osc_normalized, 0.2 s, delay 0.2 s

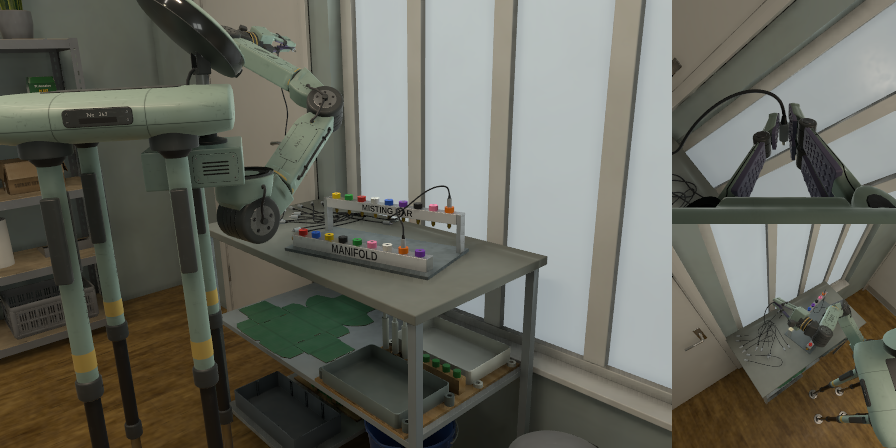R 384 555 1388, 73 68 -3, 41 -40 82, 11. Base. Camera 239 -1235 1313, 15 95 -27, 99 -16 -4

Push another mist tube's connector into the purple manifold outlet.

[0.000, 0.000, 0.000, 0.000, 0.000, 0.000, 1.00, 0.000, 0.000, 0.000]
